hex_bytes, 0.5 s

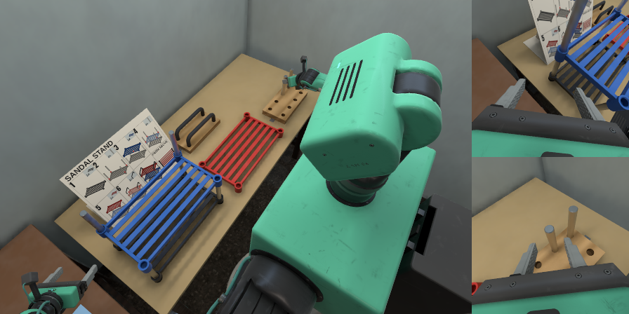R 276 913 1132, -28 62 73, 94 0 35, 50. L -468 841 185, -4 65 76, 100 -1 6, 90. Base. Camera 1074, 0 82 58, 100 0 0

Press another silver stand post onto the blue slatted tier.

830814A548018368048C48008008008008008002F9800800800
